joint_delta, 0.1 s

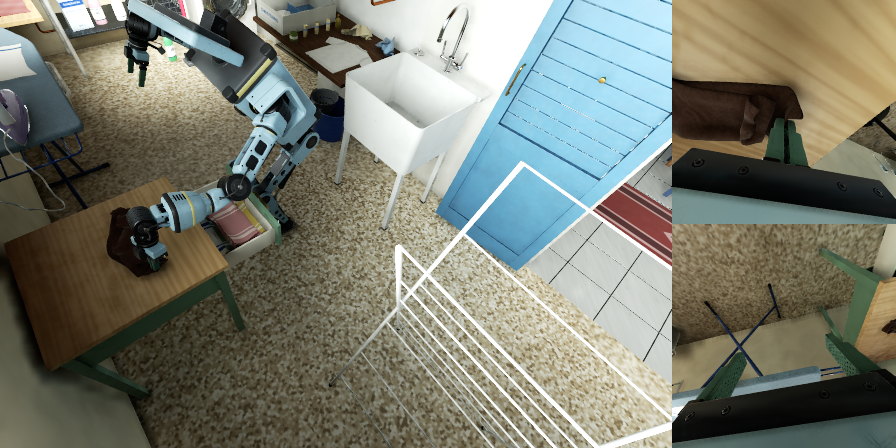R joints 117 76 -52 140 91 -100 62, 406 -316 962, 41 0 -91, 0 100 0, 110. L joints 95 29 -31 51 34 -92 19, 700 431 741, 19 12 -97, -30 95 6, 3. Torso joints 291. Base. Camera 640 1185 1806, -43 -40 -81, -77 63 10

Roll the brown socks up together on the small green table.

R500500500500500501500500 L512492477511473480512501
